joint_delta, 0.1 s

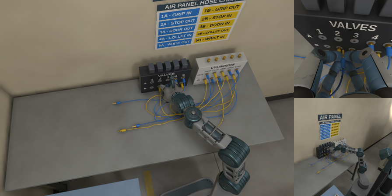R joints 49 -76 15 82 26 37 140, 715 18 138, 73 -2 -68, -50 -69 -52, 14, tips 0 -16 158, 16 0 157, 0 18 158, -18 0 158. Torso joints 382. Base. Camera 176 332 1226, 43 -16 -89, -33 -94 1

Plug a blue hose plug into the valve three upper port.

R471537528467553509498486t500500500i499500500m500478488r522500488 B500500500
